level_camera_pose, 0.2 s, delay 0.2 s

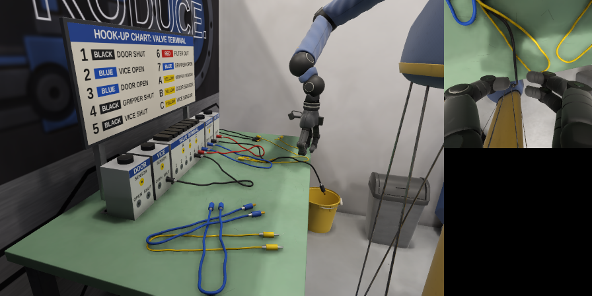R 338 385 1029, 0 100 1, 57 -1 82, 27, tips 0 -26 159, 15 24 160, -15 24 160. Base. Camera 1287, 0 33 94, 100 0 0
R585596507500600501557499582027t500500500i500500500m500500500 B500500500

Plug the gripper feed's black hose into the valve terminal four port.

R585598507499600501555500584027
